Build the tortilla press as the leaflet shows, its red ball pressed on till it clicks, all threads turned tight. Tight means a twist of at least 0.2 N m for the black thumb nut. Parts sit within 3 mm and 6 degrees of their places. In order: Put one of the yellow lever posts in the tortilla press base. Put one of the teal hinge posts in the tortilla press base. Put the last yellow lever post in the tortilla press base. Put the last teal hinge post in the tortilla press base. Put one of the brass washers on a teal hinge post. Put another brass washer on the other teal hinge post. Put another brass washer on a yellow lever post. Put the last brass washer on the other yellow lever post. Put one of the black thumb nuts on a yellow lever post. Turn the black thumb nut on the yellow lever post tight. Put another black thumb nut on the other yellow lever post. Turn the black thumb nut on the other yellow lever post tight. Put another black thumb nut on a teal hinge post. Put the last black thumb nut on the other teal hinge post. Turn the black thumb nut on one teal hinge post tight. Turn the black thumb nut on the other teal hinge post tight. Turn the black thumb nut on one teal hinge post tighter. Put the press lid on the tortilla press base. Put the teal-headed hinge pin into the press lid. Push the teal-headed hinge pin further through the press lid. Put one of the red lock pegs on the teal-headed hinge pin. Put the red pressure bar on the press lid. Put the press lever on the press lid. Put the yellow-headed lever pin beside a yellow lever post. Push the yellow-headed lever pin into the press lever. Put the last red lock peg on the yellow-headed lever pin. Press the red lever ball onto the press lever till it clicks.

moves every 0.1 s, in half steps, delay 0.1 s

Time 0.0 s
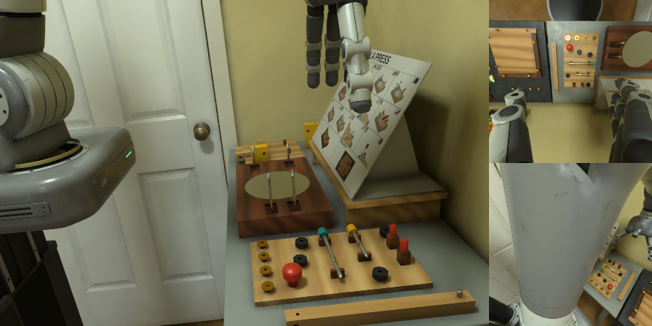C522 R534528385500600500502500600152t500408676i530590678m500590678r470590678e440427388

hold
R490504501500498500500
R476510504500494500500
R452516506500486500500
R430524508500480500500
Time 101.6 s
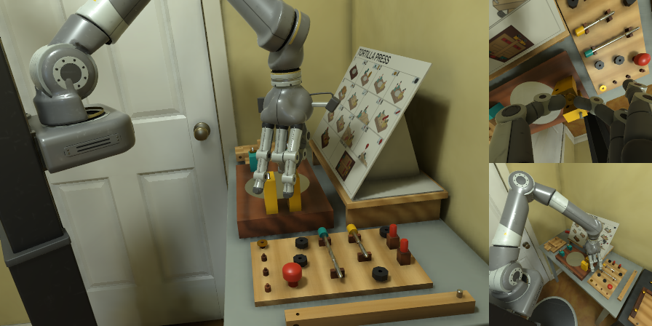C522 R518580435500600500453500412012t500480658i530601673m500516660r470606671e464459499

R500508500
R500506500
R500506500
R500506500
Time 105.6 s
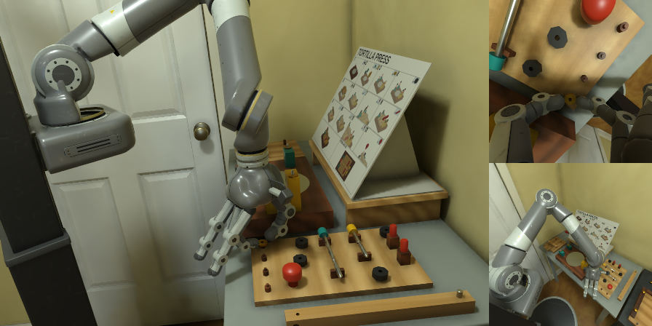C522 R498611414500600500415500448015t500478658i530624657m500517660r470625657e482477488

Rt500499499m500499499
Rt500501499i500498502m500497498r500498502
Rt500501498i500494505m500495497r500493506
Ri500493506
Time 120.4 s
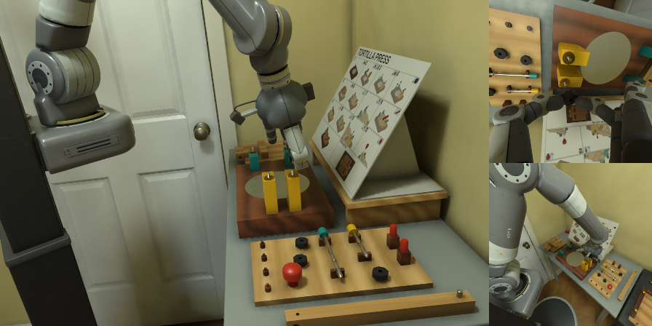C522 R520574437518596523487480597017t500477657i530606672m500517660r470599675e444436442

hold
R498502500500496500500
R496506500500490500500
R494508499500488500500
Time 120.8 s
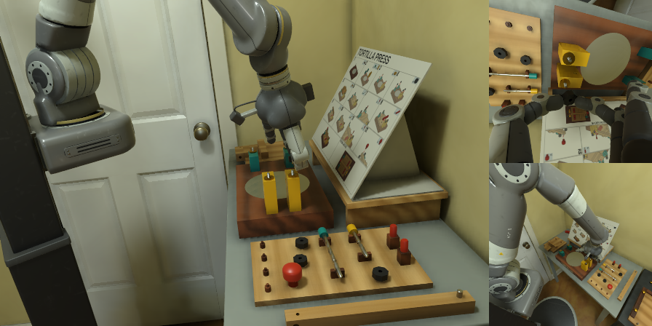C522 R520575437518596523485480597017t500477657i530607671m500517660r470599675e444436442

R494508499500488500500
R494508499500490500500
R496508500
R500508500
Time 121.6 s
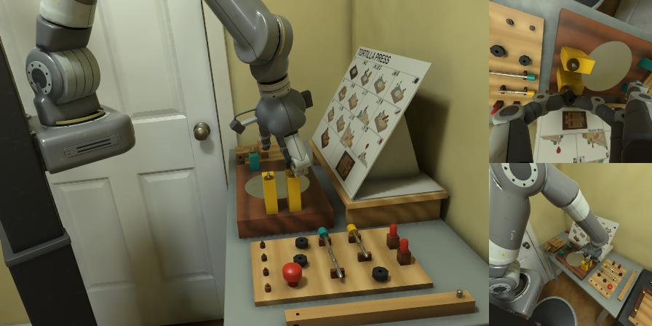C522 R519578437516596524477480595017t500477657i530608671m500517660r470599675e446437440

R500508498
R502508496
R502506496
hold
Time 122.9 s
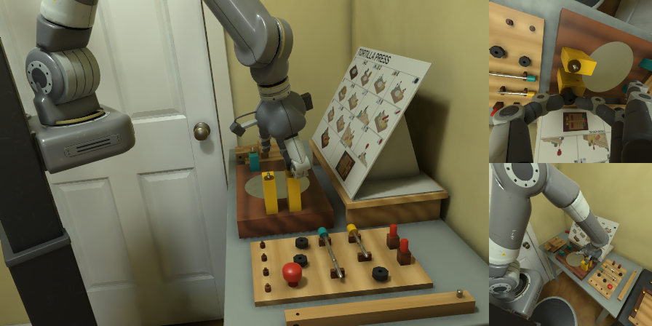C522 R519579436516596524477479595017t500477657i530608671m500518660r470599675e447438439

hold
hold
R502506496500530500500
R502504498500558500500
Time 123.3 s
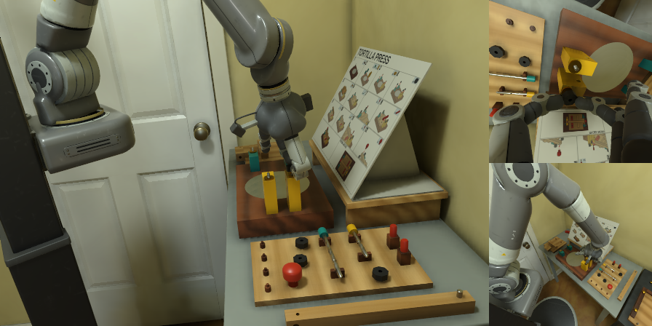C522 R519580436516596524479479596018t500477658i530608671m500518659r470599675e447438440

R502504498498568500500
R502502498498570500500
R502502498498570500500
R502502498498570500500
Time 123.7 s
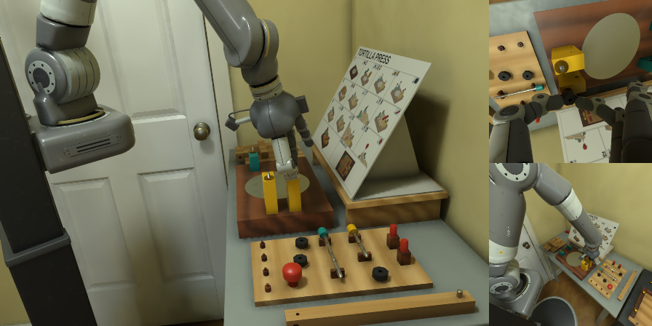C522 R519580436525596515523479595018t500477658i530608671m500518659r470599675e445435446

R502500498500566500500
R500502498500564500500
R500502498498560500500
R500502498498556500500
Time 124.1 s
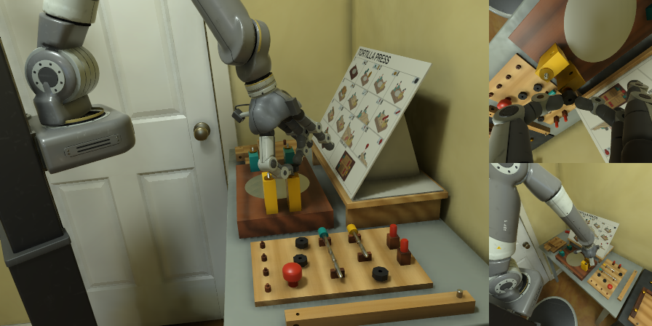C522 R519579435529596499571479567017t500476658i530608671m500517659r470599675e445434460

R500502498498556500500
R500502498498556502500e514512567
R500502498498554502500
R500502498498536500500
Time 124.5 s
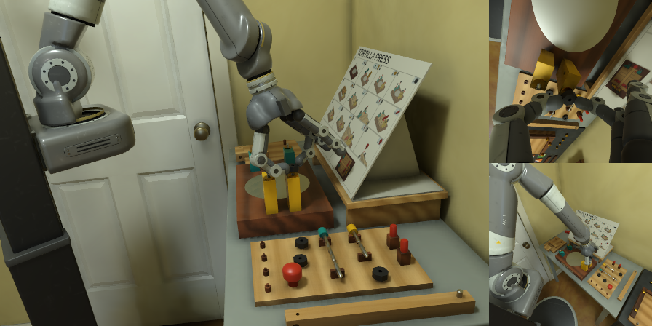C522 R519579435525596487593480532017t500476658i530608671m500517659r470599675e447436474

hold
hold
R500500498507500509500m500492497
R500500500512500519500t500502499m500497499
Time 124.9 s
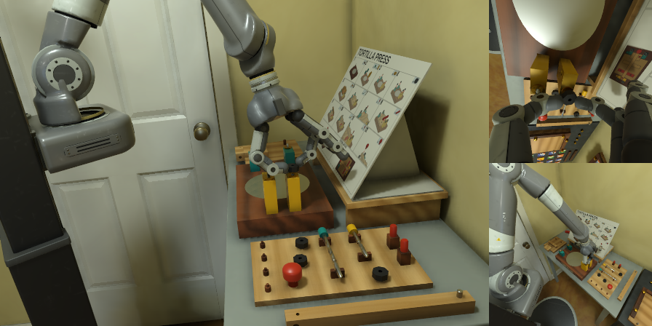C522 R519579435523596484596480521017t500476658i530608671m500517659r470599675e448437476

R500500500514500523500t500499500m500501500
R500500500514496523500t500498500m500502500
R500500500514468523500t500497499m500503500
R500502502512438523500t500496499m500504500
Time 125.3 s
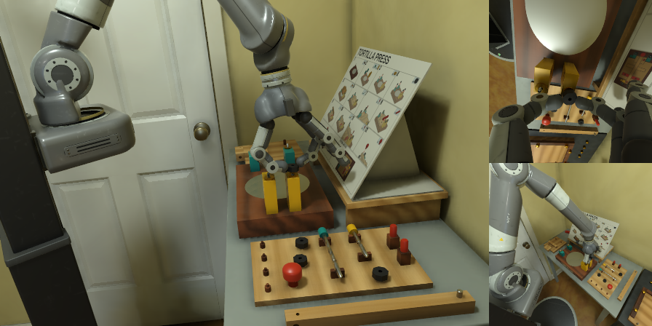C522 R519579435507600495597494524020t500475658i530608671m500519659r470599675e454440472

R500500500505424514500t500495500i500508495m500508501r500511493
R498500500502420504500t500497500i500509494m500509501r500518488
R498498502502420500500m500507501r500519487
R500498500500422500500i500506495m500502501r500515489
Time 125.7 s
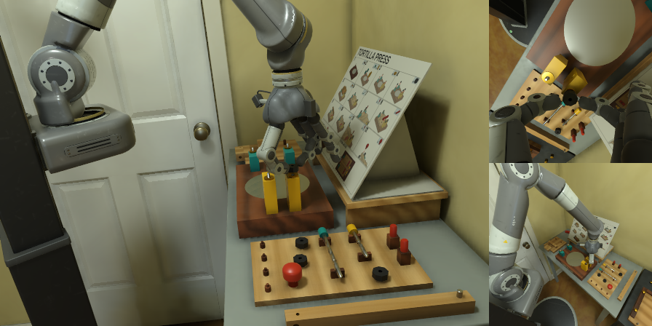C522 R518579435500600500568500574033t500471658i530614666m500527660r470611667e455440464

R502500500500422500500i500508493r500509493
R500500502500422500500i500508493m500499500r500505495
R498500500500422500500r500503497
R498500500500422500500i500504497
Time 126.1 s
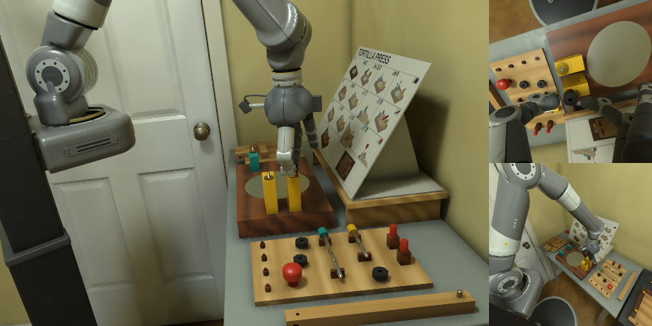C522 R518579436500600500513500599034t500470658i530622659m500528660r470623659e453439458

R500500500502422500500
R500500500502422500500
R500500500500422500500
R500500500500424500500
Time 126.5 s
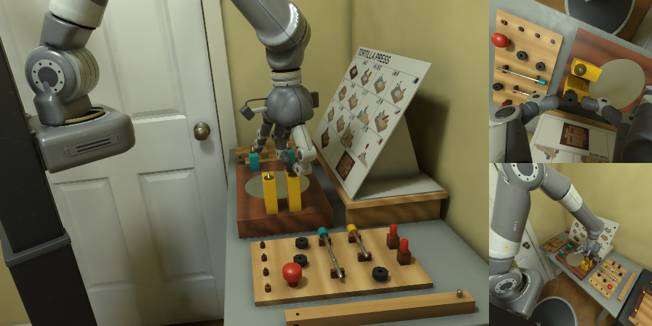C522 R518579435500600500454500589034t500470658i530625657m500527660r470624657e452439453

R500500500500430500500e495500486
R498500500500438500500
R498502500500452500500e496500476
R500504500500476500500
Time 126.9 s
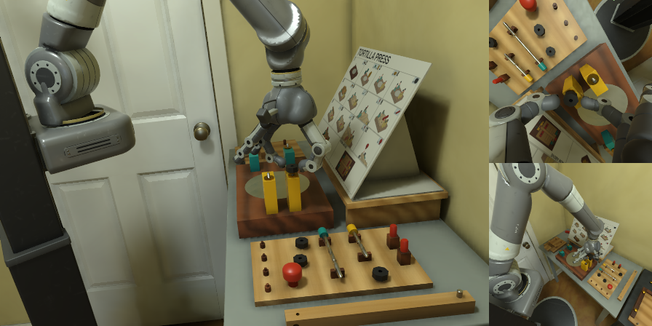C522 R518579436500600500416500554034t500470658i530625657m500527660r470624657e451439448

R500506498502494500500
hold
R500502502
hold
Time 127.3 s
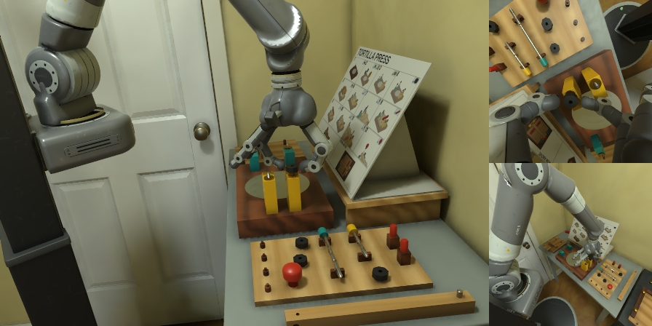C522 R518580435500600500413499549034t500470658i530625657m500527660r470624657e452439447

hold
Rt500505500m500495500e497500490
R500502500
Rm500495500e499502488
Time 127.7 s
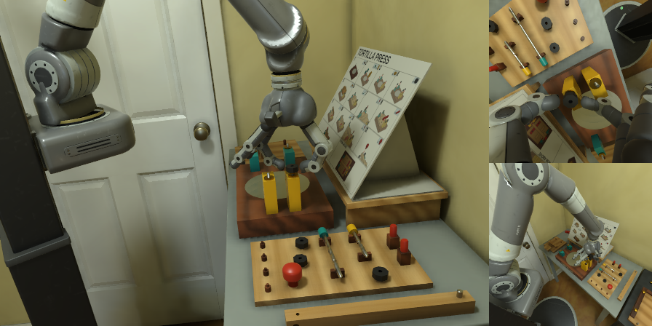C522 R518580435500600500413499549030t500472658i530625657m500525660r470624657e452439446

R500502500498504500500t500503500m500495500
R500500498498518500500t500503500m500495500e497500486
R500500502500538500500m500500499
R500500500500570500500t500499499m500498499
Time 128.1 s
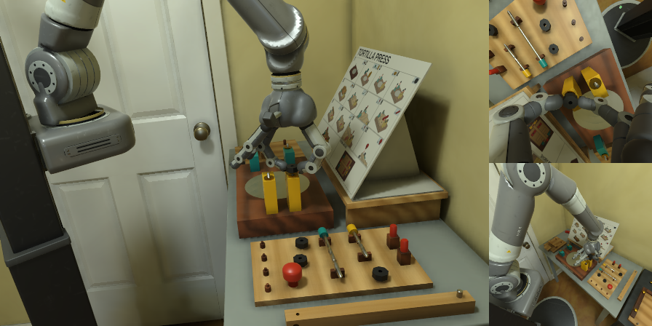C522 R518581435500600500418500558023t500475658i530625657m500521661r470624657e451439444

R502500502500600500500t500501498i500498502m500495497r500497503
R502500502500612500500t500502498i500494505m500492497r500493506
R502500500500614500500t500503498i500492507m500492496
R502500498498614500500t500504498i500492507m500492497r500492506
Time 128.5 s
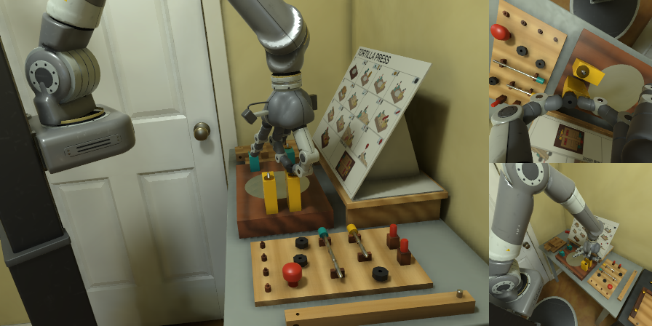C522 R518581436500600500480500598022t500475657i530621660m500521660r470620661e453439450

R502498498498614500500i500492506r500492506
R502498498500614500500t500504499i500492506r500492506
R500500498500612500500i500492505r500492505
R500500498500612500500i500492505r500492505
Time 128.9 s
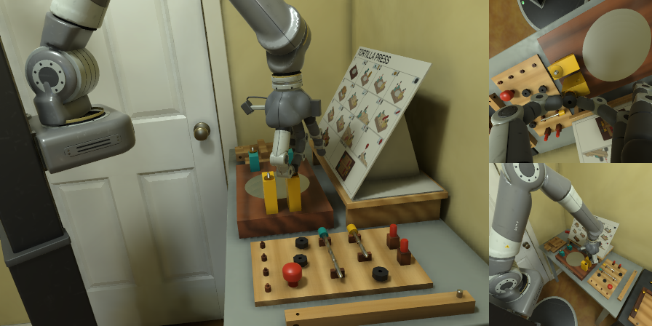C522 R518581436500600500554500584021t500475657i530613667m500520660r470612667e454440456

R500500498500614500500r500492505
R500500498498614500500i500493504r500492505
R500500498498612500500i500494503r500492504
R500500498500612500500
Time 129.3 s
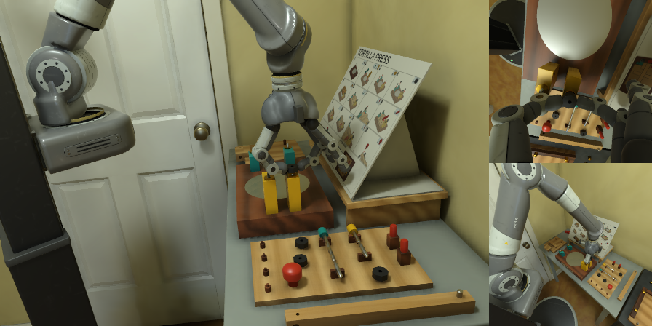C522 R518581435500600500599500512021t500475657i530605672m500520660r470603673e456441464

R500500498500614500500i500496502
R500500500500614500500i500495502r500496501
R500500500500612500500e510518549
R500500500500612500500
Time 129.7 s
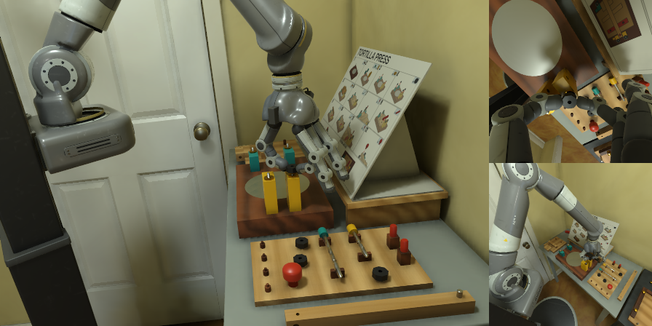C522 R518581435500600500565500424021t500475658i530598675m500520660r470596676e458445476

R500500500500614500500i500498501
R500500500500614500500
R500500500498614500500
R500500500498614500500
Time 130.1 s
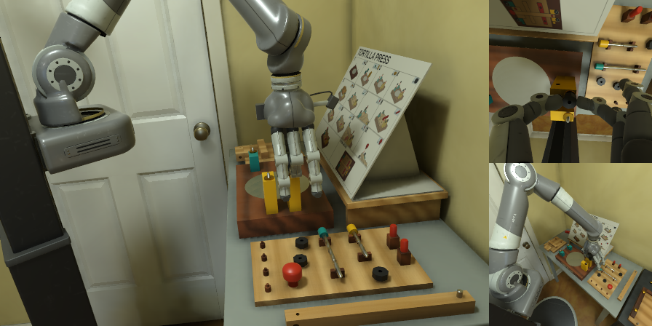C522 R518581435500600500494500400021t500475658i530595676m500520660r470594676e460449484

R500500500500612500500
R500500500500612500500
R500502500500614500500
R500502500500614500500
